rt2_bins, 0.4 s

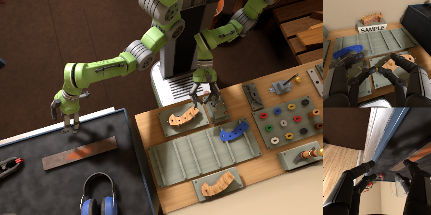R 296 -677 166, 20 -58 -79, 94 34 0, 65, tips 18 -12 146, 18 69 147, -18 52 147, -18 -9 146. L 391 -111 112, 78 -21 -59, -27 -96 -1, 60, tips 18 38 147, 18 -38 147, -18 -8 144, -18 8 144. Base. Camera 637 -368 1082, -28 8 -96, 30 95 -1

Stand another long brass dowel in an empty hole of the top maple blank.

0 128 129 128 128 128 128 124 128 128 128 128 128 128 128 128 128 128 128 128 128 127 127 128 128 128 135 128 128 128 128 128 128 128 128 128 128 128 128 128 128 128
